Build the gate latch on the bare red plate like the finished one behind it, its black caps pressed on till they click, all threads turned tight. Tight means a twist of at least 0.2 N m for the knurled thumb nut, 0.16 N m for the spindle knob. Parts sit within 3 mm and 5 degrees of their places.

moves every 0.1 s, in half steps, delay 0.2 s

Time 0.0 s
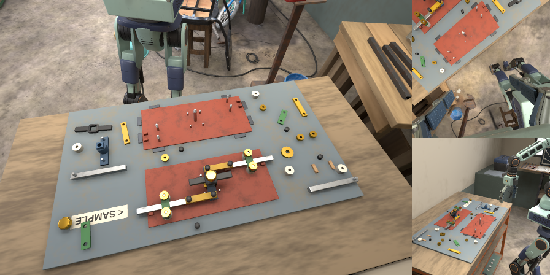C558 R492577412500600499401501516138e437466468

hold
R500506500
R500518500e500518500
R500534500e500536500
R500548500e500544498
R500552500e501542496
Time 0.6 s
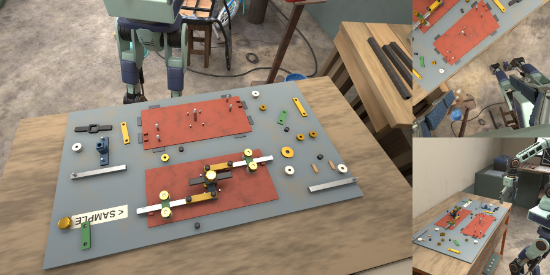C558 R492581412500600499401500516138e437470467

R500546500e502542498
R500540500e500542500
R500538500e500542502
R500532500e499542506
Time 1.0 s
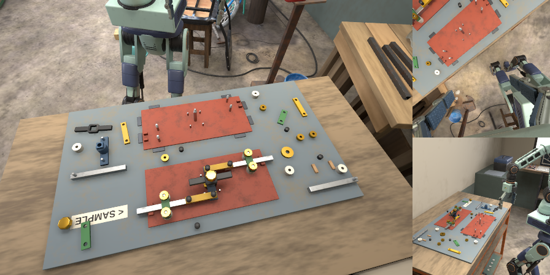C558 R492591412500600499401500516138e437479467

R500516500e497530507
R500504500
hold
hold
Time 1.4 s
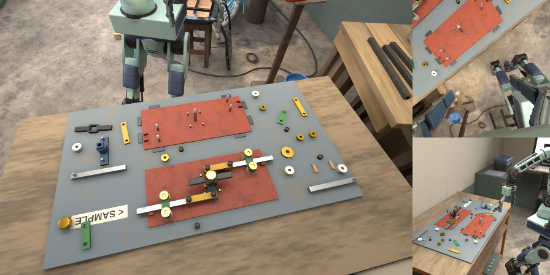C558 R492596412500600499401501516138e437485468

hold
hold
R500500500 B500502502
B501506507
B502512512
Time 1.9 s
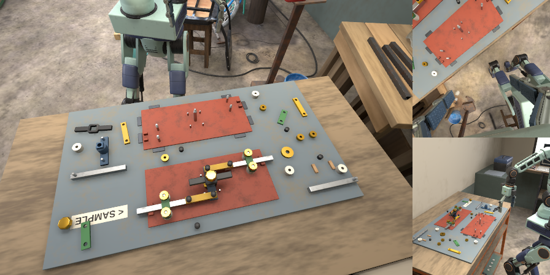C558 R492596412500600499401501516138e437485467

B503517517
B503522522
B503526527
B504530531
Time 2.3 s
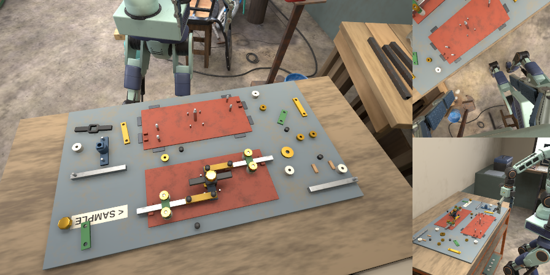C558 R502596413501600499401501511138e444485466

B505532534
B505535537
B504536538
B504537539
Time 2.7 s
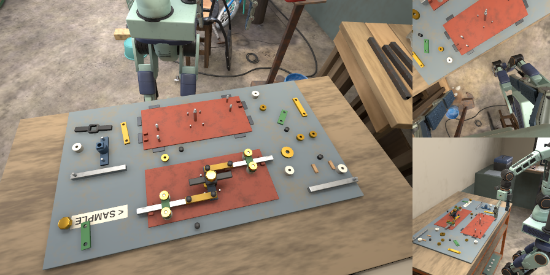C558 R522596416501600499400501501138e459485463

B505537539
B505536538
B505534536
B504532533
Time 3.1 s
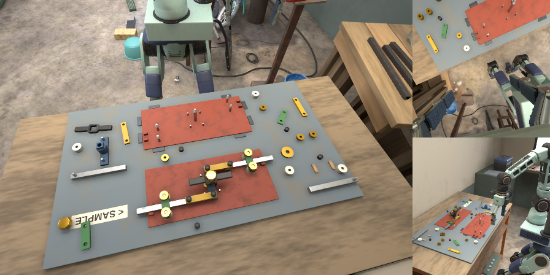C558 R544596423500600499401500489138e476485462

B504530530
B503526527
B503521523
B502517518
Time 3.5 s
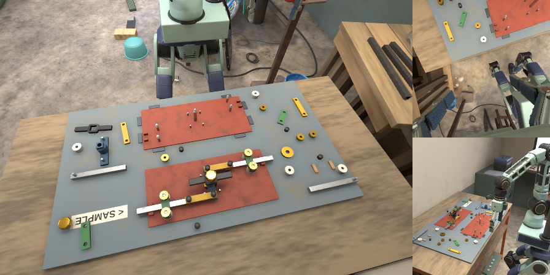C558 R563596431500600499402500479138e490485462

B502512512
B501506507
B503501502
B510500500
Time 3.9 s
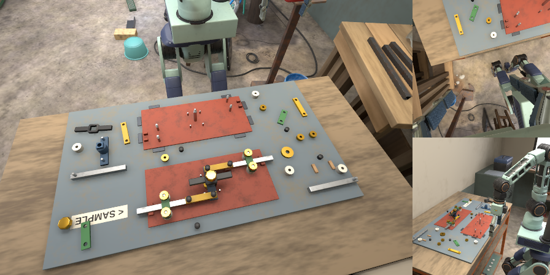C558 R569596434500600499403500476138e496485463

B516500500
B514500500
hold
hold
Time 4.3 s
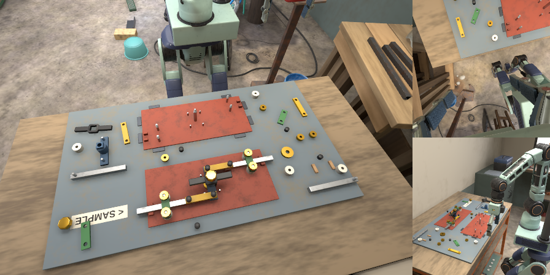C558 R570596428501600500403500476138e497485458

hold
hold
hold
hold
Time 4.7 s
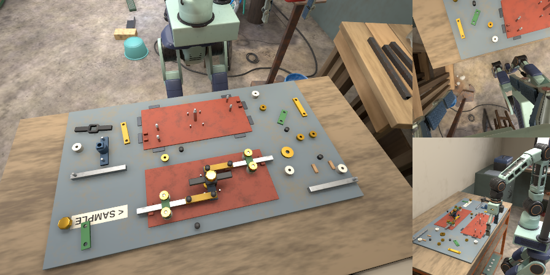C558 R570596429501600499403501476138e497485458

R499488485500500500495
R500478465500500500480
R502488433
R502508404500500500470
R504524386
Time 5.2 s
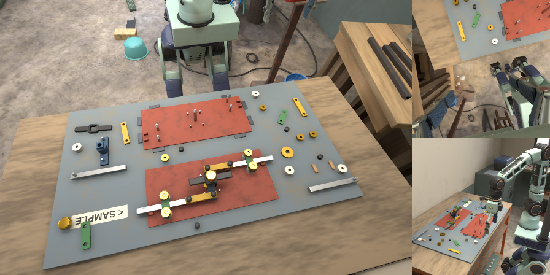C558 R569593424501600499403501476125e498485456

R503530384500500500477
R501536381
R501540383498500500474
R503544385498500500500
